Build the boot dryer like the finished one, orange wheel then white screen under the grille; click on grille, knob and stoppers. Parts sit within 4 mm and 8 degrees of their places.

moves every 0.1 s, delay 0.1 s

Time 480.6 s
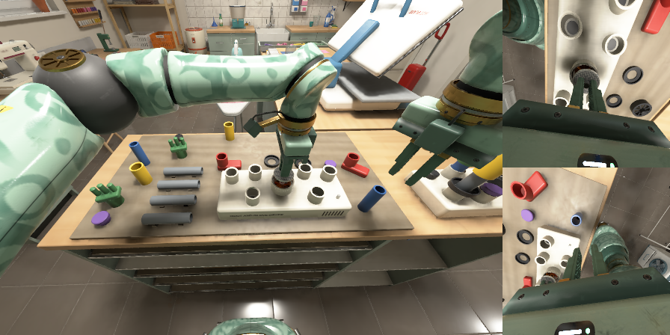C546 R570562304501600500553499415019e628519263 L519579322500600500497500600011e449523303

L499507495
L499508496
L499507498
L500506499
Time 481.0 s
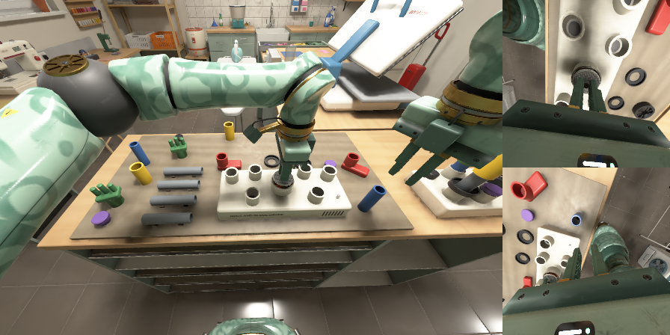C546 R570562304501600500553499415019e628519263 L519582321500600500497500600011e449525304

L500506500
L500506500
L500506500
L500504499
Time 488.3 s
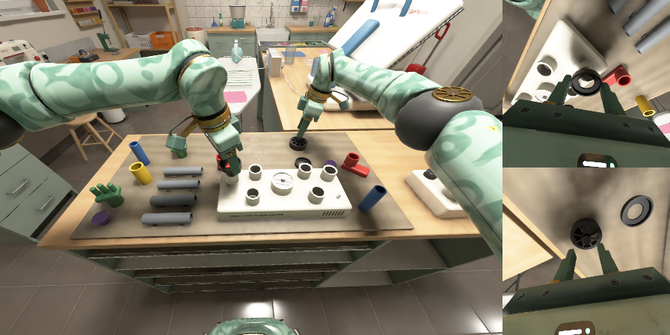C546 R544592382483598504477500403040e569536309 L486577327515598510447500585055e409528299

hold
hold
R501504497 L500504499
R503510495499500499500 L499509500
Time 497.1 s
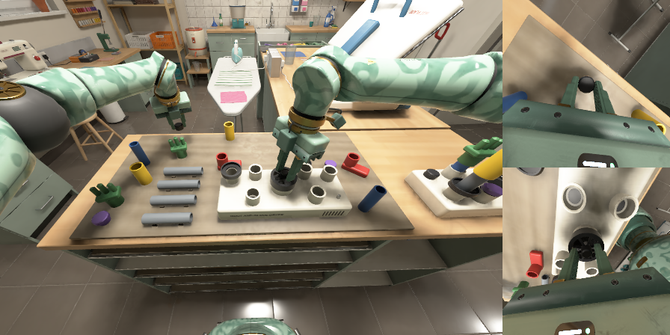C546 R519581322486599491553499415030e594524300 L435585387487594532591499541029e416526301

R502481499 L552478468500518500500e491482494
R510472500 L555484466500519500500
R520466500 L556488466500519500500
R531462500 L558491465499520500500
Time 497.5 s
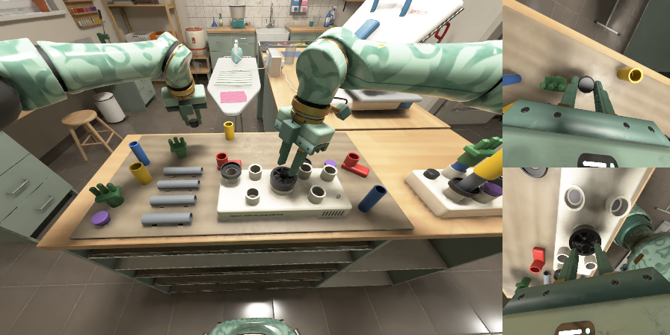C546 R522572322486599491553500415030e597518296 L456576374494594534599500517029e414519299

R537461500 L559493465499521499500
R539462501 L557495465499522499500
R539463501 L557497465500522500500
R541464501 L557499465500522500500
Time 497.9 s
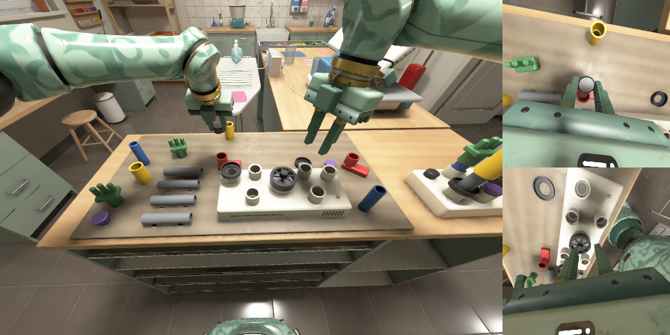C546 R537556323485598491553500415030e606512287 L480574360505594534599500487029e419516299

R542465501 L558499464500522500500
R542465501 L557500464499521500500
R541465501 L557500465500521499500
R539468501 L556501465500521499500
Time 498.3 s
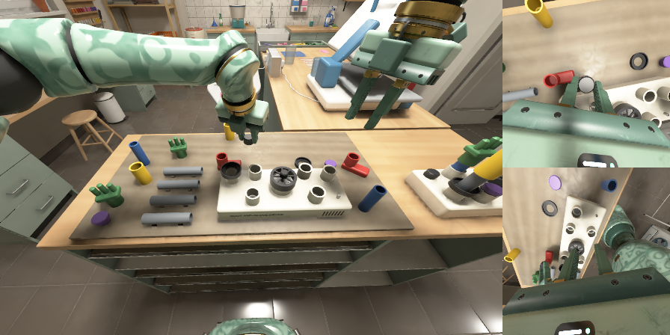C546 R554541323485598491553500415030e612506278 L503573345514594531590500457029e430515301

R536472501 L556502465500520500500
R528478501 L556503465500519500500
R520484501 L556503465500518500500
R510492500 L555504465500517500500
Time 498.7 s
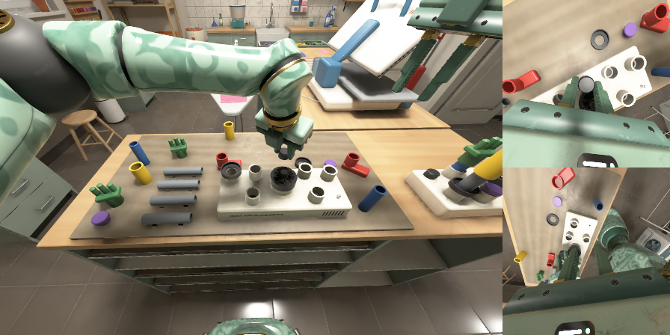C546 R568531324485598490552500415030e614502273 L526575331522594526575501434029e446516302

R504497500 L554506465500516499500e542511496
L549508468500514499500
L542511473500511499500
L530513481500508499500
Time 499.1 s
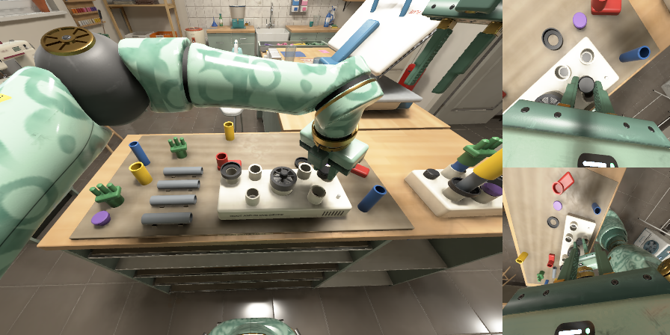C546 R570530324486598490552499415030e614501272 L548578317527594520559500419029e462520299

L519514488500506500500
L509509494
hold
hold
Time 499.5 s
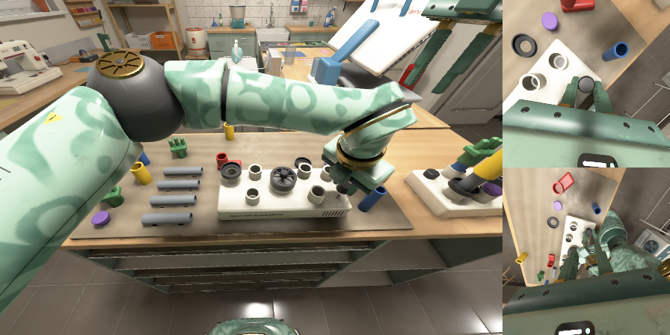C546 R570530324486598490552499415030e614501272 L555582312529594518553500415029e467523298

hold
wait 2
L499499498
hold
hold
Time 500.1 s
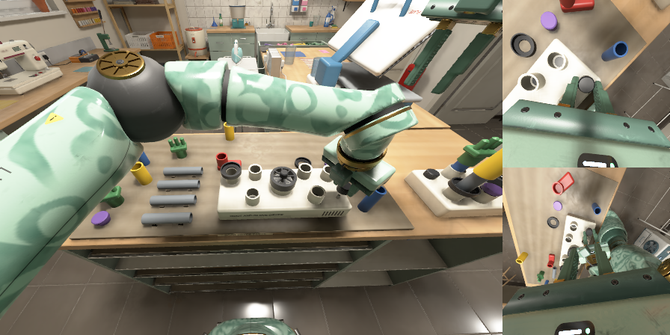C546 R570530324486598490552499415030e614502272 L555582312529594518553500415029e467523298

hold
L499504499
L499509499500500499500
L499511499
L499510499
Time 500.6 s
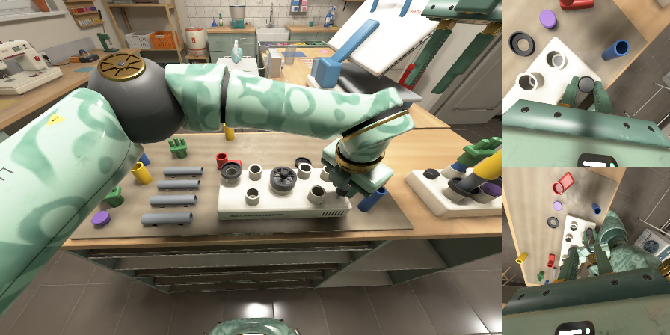C546 R570530324486598490552499415030e614502272 L555585312530594518553500415029e467524299

L500509499
L500509499
L500509499
L500509499
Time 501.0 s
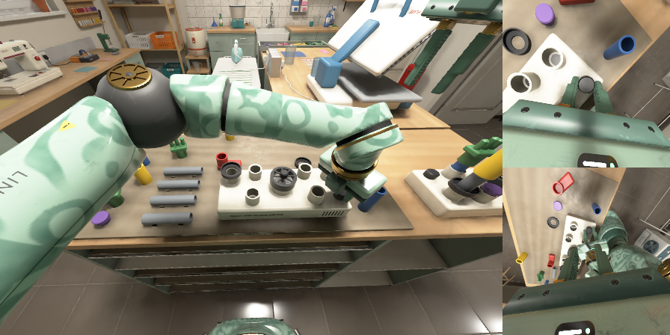C546 R570530324486598490552499415030e614502272 L555589312530594518553500415029e467527299

L500509499
L499509499
L499512499
L499514499
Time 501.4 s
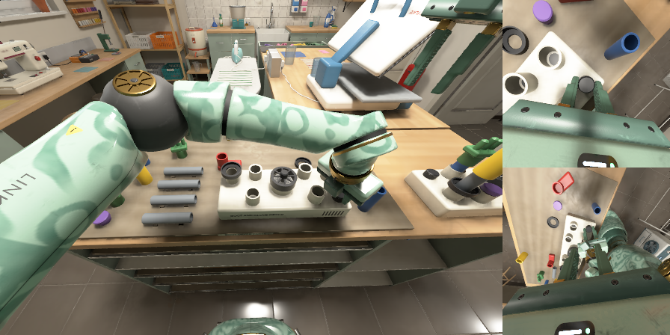C546 R570530324486599490552499415030e614502273 L555591312531593519553500415029e467528300

L499515499
hold
hold
L499508499
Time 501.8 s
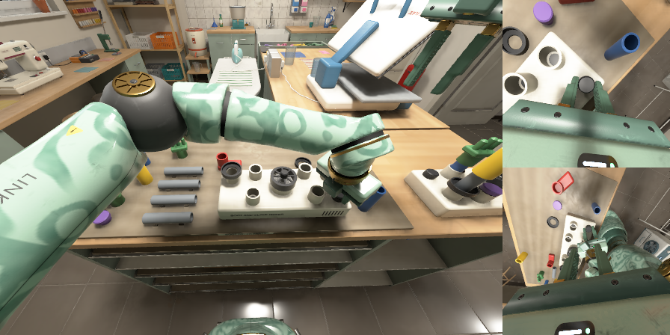C546 R570530324486599490552499415030e614502273 L555591313532593520553500415029e466528300

L499503499
L499500499
L499497499
hold
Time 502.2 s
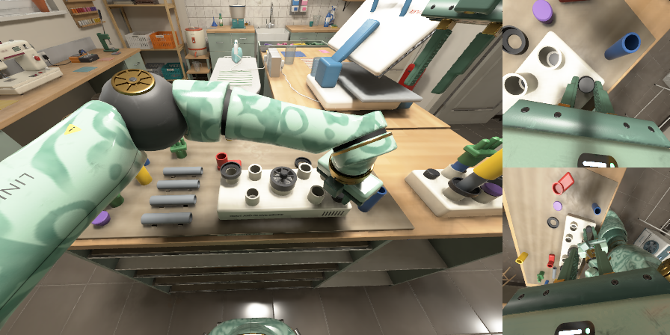C546 R570530324486598490552499415030e613501272 L555590312530594518553500415029e467527299

hold
R496507503500502499540 L499497499500500500511
R492517507500505497540
R488528513501509495540
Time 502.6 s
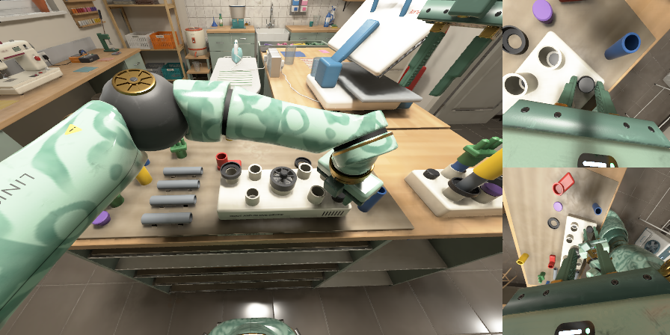C546 R568533326487599491550498413066e613503274 L555590312530594518553500415040e467527299

R485537518501513493500 L500499500
R483544522500518491500
R481549524501522489500 L500498500
R480551524501525487500 L499490499
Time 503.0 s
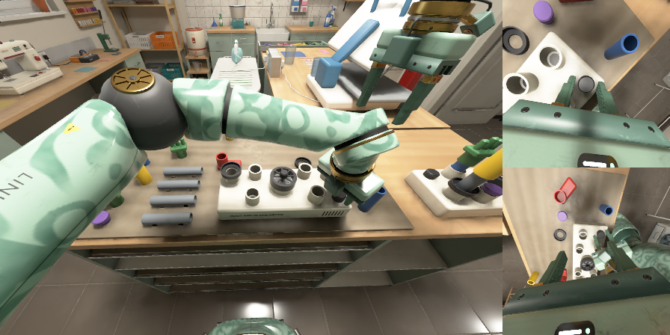C546 R561551334498600493527494404076e608508283 L555590312530594518553500415040e467527299

R480551524501526486500 L497481499500499500500
R480551524501527486500 L486474498499496501500
R480551524502527486500 L473470498498493501517
R480551524502526487500 L458473498497490500500
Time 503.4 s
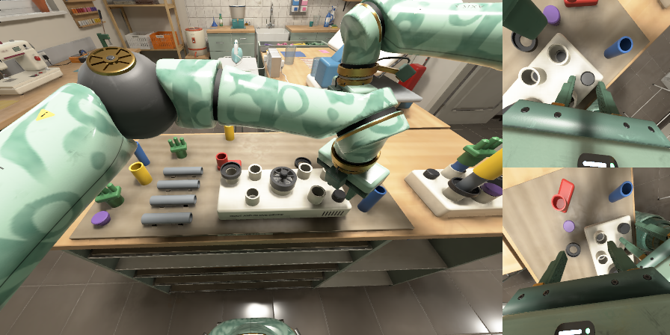C546 R553572344516598491488493401076e595515297 L549580312528594519557499418052e462520299

R480549523501524488500 L447480497496487500500e452484507
R482545521501520489500 L440486496496485501500e448490506
R484540519501516491500 L438489496496484501500e447490502
R488530514501511494500 L438492496496484501500e447491498
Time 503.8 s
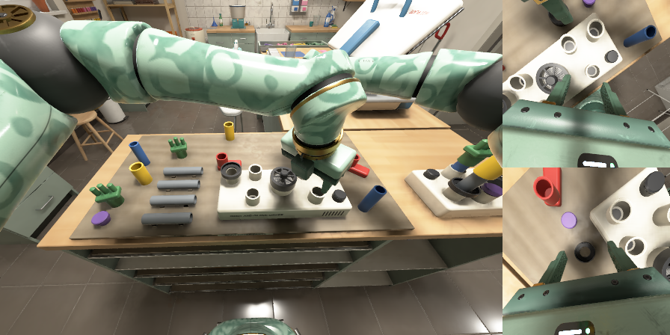C546 R546591353528595485459498409076e577526307 L526573310524595519572496431057e441514301

R491520510501507497500 L438494495495483502500e447494495
R496511505501503498500 L437497495495482502500e447497492
L437498495495481502500
R500499500 L437499495494480502500
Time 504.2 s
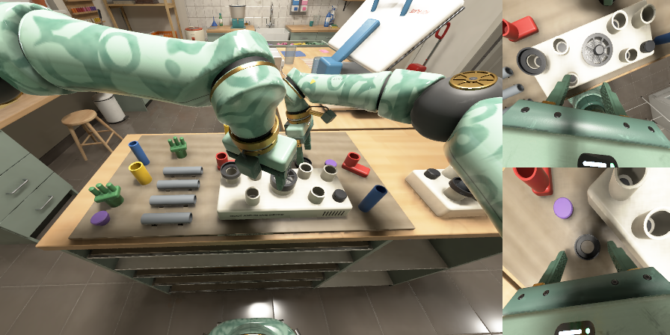C546 R543597355530594484453500412076e571530308 L501571309518597519587493452057e418512297

L437500494494480502500
L437500495494480502500
L436501495495480502500
L436502495495479502500
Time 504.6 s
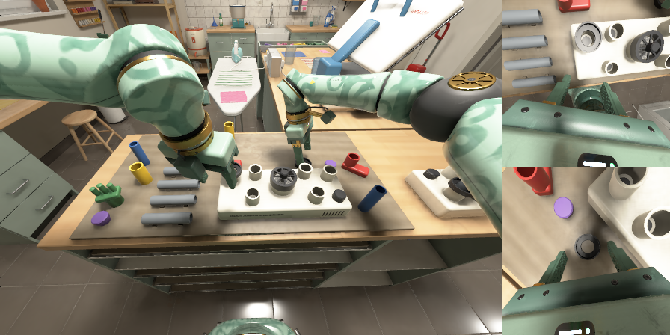C546 R543597356530594484453500412076e571530308 L475571307512598516597492478057e397513288

L437502494495479502500
L437503494494480502500
L437504494494481501500
L438506495495481501500
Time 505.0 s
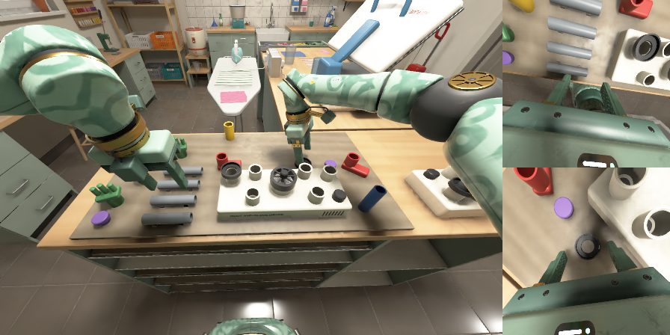C546 R543597356530594484453500412076e571530309 L449572305507599511599492507057e378518272

L438509494495481502500
L438511494495482503500
L439514495495483502500
L441519495496484502500
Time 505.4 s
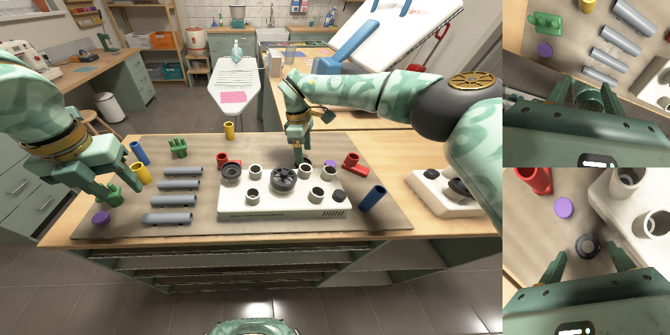C546 R543597356530594484453500412076e571530309 L424576303503600506595495532057e366526254

L444524495496485502500
L454529495497487502500
L466532496497490502500
L479530498498493501500
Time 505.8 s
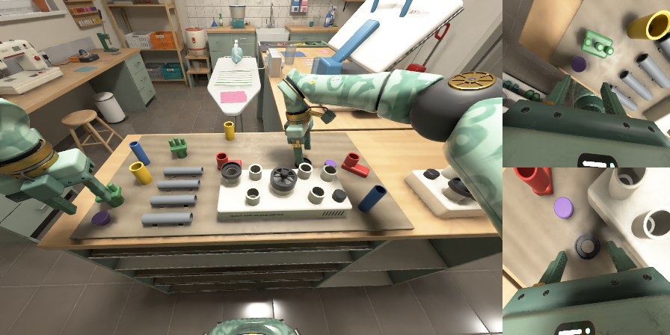C546 R543597356530594484453500412076e571530309 L405588302501600501587498549057e362535243

L490523499499495501500
L496513499
hold
L500500499
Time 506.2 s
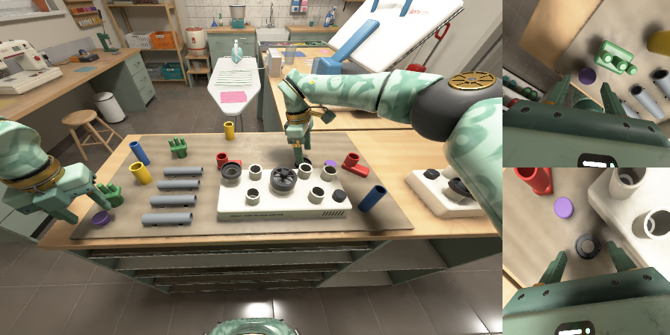C546 R543597356530594484453500412076e571530309 L402594302500600500585499553057e361537241

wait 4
L501499500
hold
hold
L500500499
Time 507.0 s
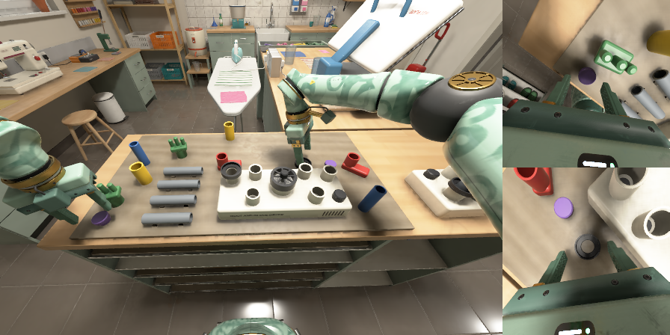C546 R543597356530594484453500412076e571530309 L403594302500600500585499553057e361537242

hold
R501502498
R502506497499500500500
R502511497499501499500
R502514497
R501514498
